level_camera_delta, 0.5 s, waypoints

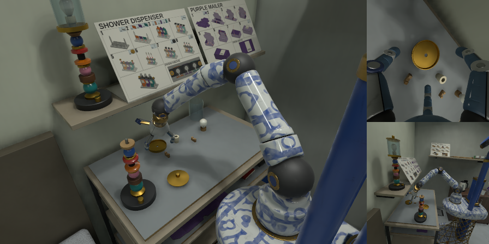R -154 645 879, -20 88 44, 63 -23 74, 124, tips 0 -70 147, 61 35 147, -60 35 147. Base. Camera 734, -3 54 84, 100 5 0

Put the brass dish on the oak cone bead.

R481539549503499500501t500500500i500500500m500500500 B500500500
